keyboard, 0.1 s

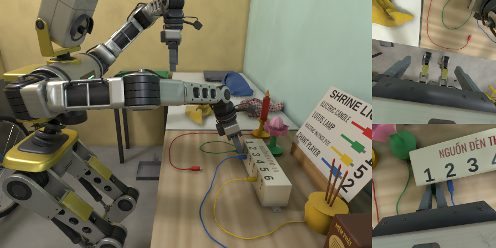R 191 427 742, 41 91 0, 2 -1 -100, 12. L -40 169 896, 0 100 0, -3 0 -100, 110. Base. Camera 478, 1 41 91, 100 -1 0

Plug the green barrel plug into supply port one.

R> x12
